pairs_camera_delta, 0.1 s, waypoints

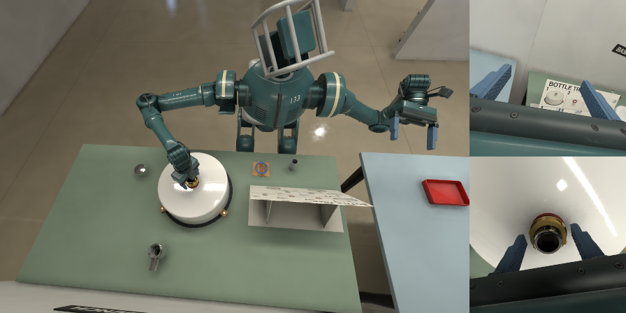R -190 100 920, 3 49 87, 56 -73 39, 71. L 558 -48 666, -25 94 -24, -97 -25 -1, 110. Base. Camera 1736, -3 -48 -87

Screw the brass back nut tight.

R: position x=+0 y=+0 z=+0 rotation rx=-1.4 ry=-18.8 rz=-32.7 | L: position x=+0 y=+0 z=+0 | base forward=+0 left=+0 turn_left=+0.0
